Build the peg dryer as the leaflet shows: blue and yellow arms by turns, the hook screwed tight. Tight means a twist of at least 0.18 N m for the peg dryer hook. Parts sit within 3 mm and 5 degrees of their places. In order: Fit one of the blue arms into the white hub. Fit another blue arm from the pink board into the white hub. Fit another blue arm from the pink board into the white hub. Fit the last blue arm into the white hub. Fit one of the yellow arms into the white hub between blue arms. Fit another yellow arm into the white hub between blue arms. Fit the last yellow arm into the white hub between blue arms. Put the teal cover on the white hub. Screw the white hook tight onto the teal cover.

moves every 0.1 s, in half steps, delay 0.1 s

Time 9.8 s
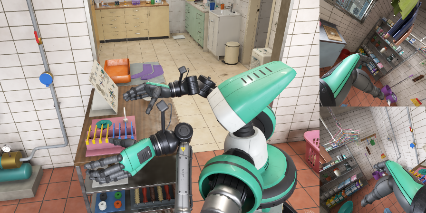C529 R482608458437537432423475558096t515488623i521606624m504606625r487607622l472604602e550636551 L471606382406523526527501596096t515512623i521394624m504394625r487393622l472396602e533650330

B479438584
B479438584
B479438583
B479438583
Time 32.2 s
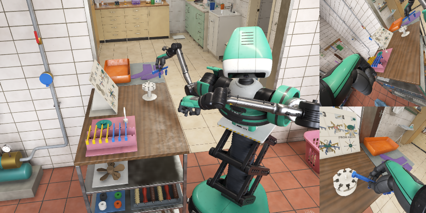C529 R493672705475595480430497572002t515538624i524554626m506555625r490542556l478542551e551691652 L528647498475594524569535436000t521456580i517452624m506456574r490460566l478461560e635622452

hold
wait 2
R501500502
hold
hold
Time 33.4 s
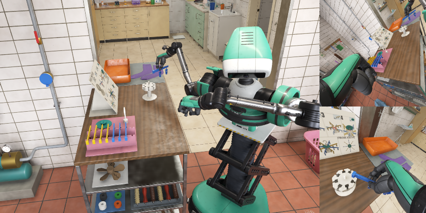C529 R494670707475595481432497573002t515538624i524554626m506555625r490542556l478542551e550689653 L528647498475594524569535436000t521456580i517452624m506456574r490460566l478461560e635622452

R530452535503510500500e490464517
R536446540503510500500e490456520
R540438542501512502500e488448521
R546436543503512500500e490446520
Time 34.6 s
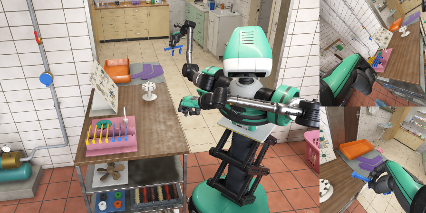C529 R522636730469595491451492587002t515538624i524554626m506555625r490542556l478542551e547656663 L528647499475594524569535436000t521456580i517452624m506456574r490460566l478461560e636621452

R543468529506508501500e494456499
R526494533507500503500e477468492
R490534527508488504500e447488481
R449564512507480503500e418502468
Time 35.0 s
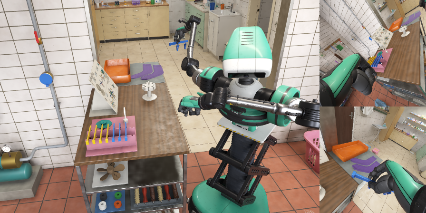C529 R528632736467594495453488587002t515538624i524554626m506555625r490542556l478542551e542650662 L528646498475594524569535436000t521456580i517452624m506456574r490460566l478461560e636621452

R429574497506478501500e409504459
R426570486506478501500e414496456
R433564482506478501500e428494458
R439558480503478500500e443496458
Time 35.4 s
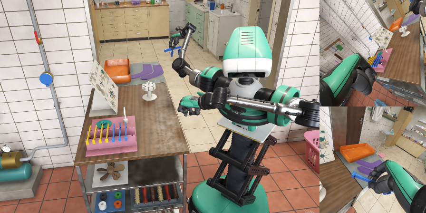C529 R514647735466594493440484578002t515538624i524554626m506555625r490542556l478542551e525650653 L528647498475594524569535436000t521456580i517452624m506456574r490460566l478461560e636621452

R445552478503480500500i498492497r500501500 Le499504498
R450548479503484500500
R458542479502486499500
R466532483500488500500e477498482
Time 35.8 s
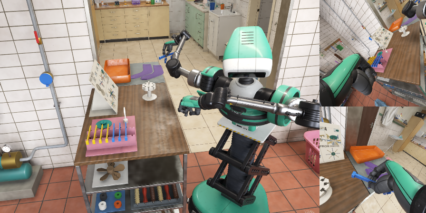C529 R503658730466593490431482570002t515538624i524554626m506555625r490543556l478542551e517648646 L528647498475594524569535436000t521456580i517452624m506456574r490460566l478461560e636622452

R475524486500490500500e485502489
R484516492500494500500e490502493
Re495502496
R499500498
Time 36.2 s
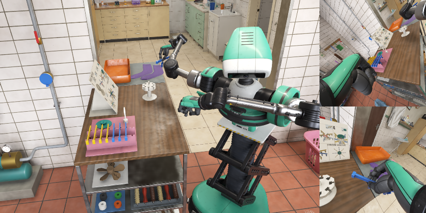C529 R498662728467594488426482565002t515538624i524554626m506555625r490543556l478542551e515648644 L528646498475594524569535436000t521456580i517452624m506456574r490460566l478461560e636622452

hold
hold
hold
R498506494
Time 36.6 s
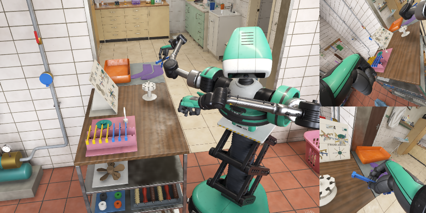C529 R498662727467594488426482565002t515538624i524554626m506555625r490543556l478542551e515649644 L528647498475594524569535436000t521456580i517452624m506456574r490460566l478461560e635622452

R494516485499500498500
R489530471497502495500
R485540459494504492500
R482550447491506491500
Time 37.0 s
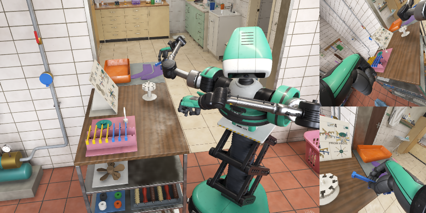C529 R497668722469594486427486567002t515538624i524554626m506555625r490543556l478542551e509647638 L528647498475594524569535436000t521456580i517452624m506456574r490460566l478461560e635622452

R478558442490508490500e455494437
R478562442490506490500e460496440
R483560448493504490500e470500445
R485554459495502493500
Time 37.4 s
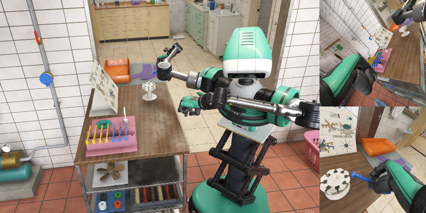C529 R493680711474595482429494570002t515538624i524554626m506555625r490543556l478542551e502646625 L528647498475594524569535436000t521456580i517452624m506456574r490460566l478461560e635622452

R489548468497502495500
R492538479
R495528486
R498516494500500500500
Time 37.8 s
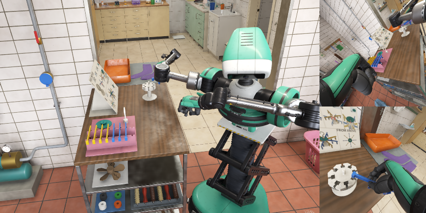C529 R491689705476595481430497571002t515538624i524554626m506555625r490543556l478542551e499646620 L528646498475594524569535436000t521456580i517452624m506456574r490460566l478461560e635622452

R500506497
hold
hold
R498506501499502498500
R498512501495506496500
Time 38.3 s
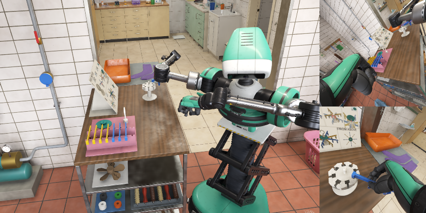C529 R491690705476595481430497571002t515538624i524554626m506555625r490543556l478542551e499646620 L528647498475594524569535436000t521456580i517452624m506456574r490460566l478461560e635622452

R498516501495508496500
R500516503495506496500
R500514503
R501510502499502498500
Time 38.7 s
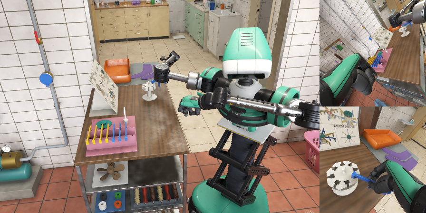C529 R490693705477595478433501574002t515538624i524554626m506555625r490543556l478542551e499646620 L528647498475594524569535436000t521456580i517452624m506456574r490460566l478461560e635622452

R500508500
R499506498
R500504500
hold
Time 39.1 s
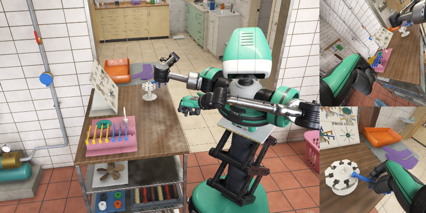C529 R490695705478595478433502575002t515538624i524554626m506555625r490543556l478542551e499646620 L528647498475594524569535436000t521456580i517452624m506456574r490460566l478461560e635622452

hold
hold
R500508500505500497500t502517494i498489496m500491496l501499501
R499514498507500493500t504526489i497484493m499487493
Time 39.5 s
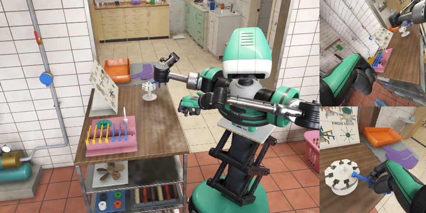C529 R490696705478595479433501575001t515538624i524554626m506555625r490543556l478542551e499646619 L528647498475594524569535436000t521456580i517452624m506456574r490460566l478461560e635622452

R499520498505500494500t504527488
R502518499i495485493m499487493
R503512498502504499500l500501500
R507504495500512500500i494485493
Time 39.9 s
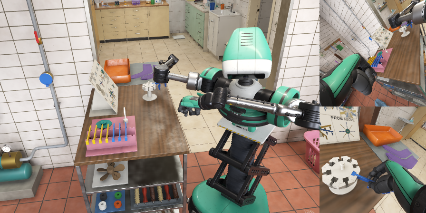C529 R491699705481596482434501575000t514539624i522553625m505555625r490543556l478541551e498647617 L528647498475594524569535436000t521456580i517452624m506456574r490460566l478461560e635622452

R510498490500522500500
R516498484500530500500
R517500476502538499500
R519500472500544500500
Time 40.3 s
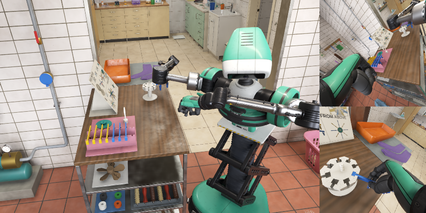C529 R493699702478596486450501587000t514539624i523553625m505555625r490543556l478542551e496646610 L528647498475594524569535436000t521456580i517452624m506456574r490460566l478461560e635622452

R518500467500548500500
R516500464500548500500
R514500461500548500500
R511500460500548500500
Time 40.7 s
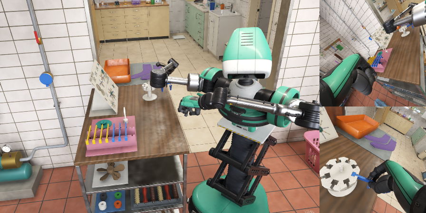C529 R496699695474596494482501598000t514539624i523553625m505555625r490543556l478542551e494645595 L528647498475594524569535436000t521456580i517452624m506456574r490460566l478461560e635622452

R507500458500548500500
R503498456500548500500
R499498457499548498500
R495500459499546498500
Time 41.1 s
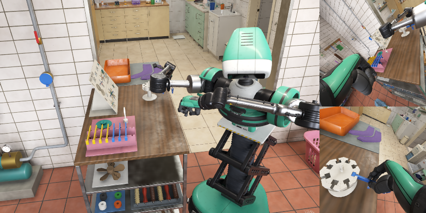C529 R498699687473596503516501599000t514539624i523553625m505555625r490543556l478542551e495646579 L528647498475594524569535436000t521456580i517452624m506456574r490460566l478461560e635622452

R493502463499542498500
R494500467500536500500t503521492i497489496m500490495
R494500477500528500500t501507498i499496499m500496499e511510467
R495500486500518500500t500499500i500501500m500501500
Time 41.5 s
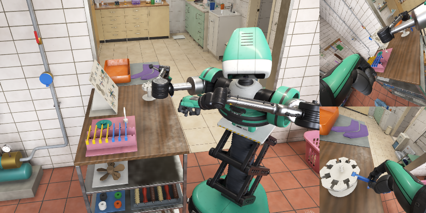C529 R497699681475596510540501592001t514538624i523553626m505555625r490543556l478542551e497648568 L528647498475594524569535436000t521456580i517452624m506456574r490460566l478461560e635622452

R497500492t500499500
R499502498499502498500t500498499i500502499m500502499
R499500498t500498500i500502500m500502500
Rt501495500i500507500m500505500r500499501l500499501
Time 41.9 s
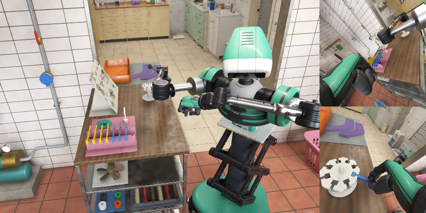C529 R496699680476596511544500590006t514536624i523555625m505558625r490543556l478542551e498649567 L528647498475594524569535436000t521456580i517452624m506456574r490460566l478461560e635622452

R500498500498500501500t501496500i500506500r500500503
Rt501498500m501503500r500498505l500498503
Rl501498506
Rm501500500r501497504l501499504
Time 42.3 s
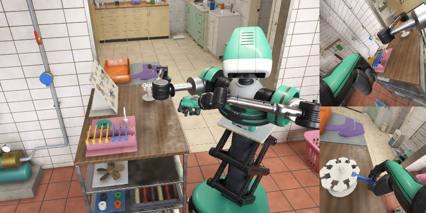C529 R496699680476596510544501590014t515532624i523561625m506562625r490541561l478540554e498649568 L528647498475594524569535436000t521456580i517452624m506456574r490460566l478461560e635622452

Rr500498504
R500494500r500499503l500500502
R500484500
R500466500r500501502
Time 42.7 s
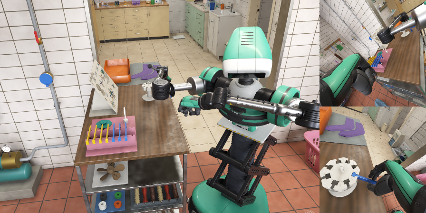C529 R496698680476596510544501590014t515532624i523561625m506562625r490539564l478540558e498648568 L528647498475594524569535436000t521456580i517452624m506456574r490460566l478461560e635622452

R499448498l501500501
R497436492500494500500
R492432486500486500500l501500501
R484442474500474500500
